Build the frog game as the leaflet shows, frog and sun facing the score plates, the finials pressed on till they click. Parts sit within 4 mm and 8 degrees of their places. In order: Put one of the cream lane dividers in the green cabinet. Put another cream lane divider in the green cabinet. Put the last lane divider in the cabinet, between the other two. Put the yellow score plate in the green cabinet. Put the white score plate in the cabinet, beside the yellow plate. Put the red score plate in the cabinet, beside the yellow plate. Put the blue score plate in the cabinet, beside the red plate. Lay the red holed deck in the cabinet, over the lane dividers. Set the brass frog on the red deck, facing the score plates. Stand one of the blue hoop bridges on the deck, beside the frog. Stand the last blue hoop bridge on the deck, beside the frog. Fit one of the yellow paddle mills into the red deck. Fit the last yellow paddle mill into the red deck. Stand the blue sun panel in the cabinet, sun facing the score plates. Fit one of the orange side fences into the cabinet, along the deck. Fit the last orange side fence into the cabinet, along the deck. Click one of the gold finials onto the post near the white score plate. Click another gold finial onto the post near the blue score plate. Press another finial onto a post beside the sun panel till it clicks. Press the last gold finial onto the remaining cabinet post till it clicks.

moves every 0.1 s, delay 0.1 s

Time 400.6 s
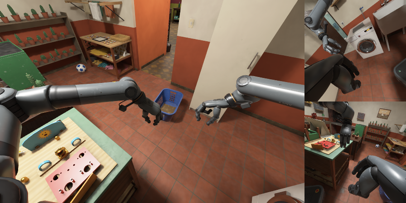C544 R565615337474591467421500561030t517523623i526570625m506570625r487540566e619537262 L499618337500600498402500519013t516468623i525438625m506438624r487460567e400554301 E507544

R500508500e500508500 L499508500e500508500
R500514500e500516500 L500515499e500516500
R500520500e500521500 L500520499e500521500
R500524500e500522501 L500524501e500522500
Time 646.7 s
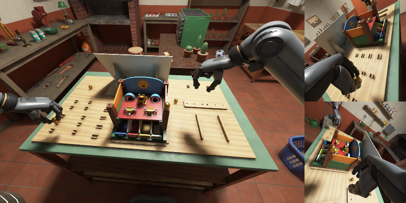C546 R552572341499600499418500557030t517524624i526570625m506570624r487540567e619564265 L397599324500600498425499434014t516470623i525440625m506439624r486457556e376531225 E503546

L549471503499519499500t509452472i498528486m500523487
L550471503500520499500
L549471504500520499500t509453472i498528486
L549470504499519499500
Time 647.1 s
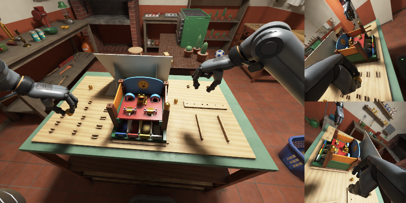C546 R552572341499600499418500557030t517524624i526570625m506570624r487540567e619564265 L418586325500600498409499459014t516470623i525440625m506439624r486457556e376528235 E503546

L549470504499519498500
L549470503499519498500
L549472503499519499500
L549475503500519499500
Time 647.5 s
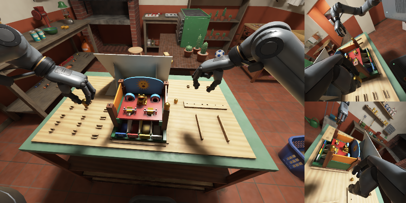C546 R552572341499600499418500557030t517524624i526570625m506570624r487540567e619564265 L437575326501600496401500483014t516470623i525440625m506439624r486457556e377524246 E503546

L546482503500518499500
L530502503499512499500
L513521501499505499500e505497512
L501519500
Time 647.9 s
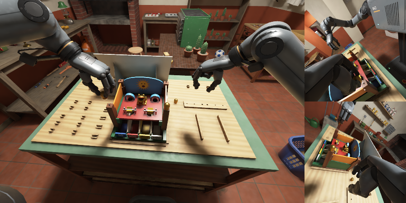C546 R552572341499600499418500557030t517524624i526570625m506570624r487540567e619564265 L456570328500600495400501508014t516470623i525440625m506439624r486457556e381518263 E503546

hold
L499501499
hold
hold
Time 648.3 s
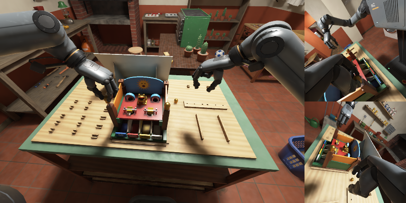C546 R552572341499600499418500557030t517524624i526570625m506570624r487540567e619563265 L456573328501600495400501508014t516470623i525440625m506439624r486457556e382518263 E503546

hold
Lt510453473i498529485
hold
hold
